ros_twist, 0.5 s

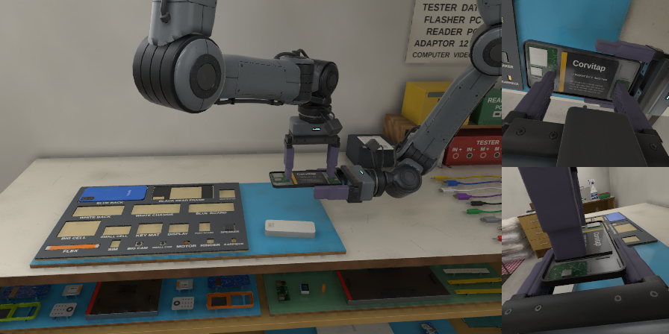R 154 -36 100, 37 93 0, 93 -37 0, 77. L 153 -17 135, 0 0 -100, -37 -93 0, 84. Base. Camera -499 472 499, 81 -42 -40, -46 -89 1

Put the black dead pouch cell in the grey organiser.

right_twist: {linear: {x: 0.000, y: 0.000, z: 0.000}, angular: {x: 0.00, y: 0.00, z: 0.00}}
right_gripper: {position: 0.063}
left_twist: {linear: {x: -0.001, y: 0.000, z: -0.016}, angular: {x: 0.00, y: 0.00, z: 0.00}}
left_gripper: {position: 0.084}
cmd_vel: {linear: {x: 0.000, y: 0.000}, angular: {z: 0.000}}
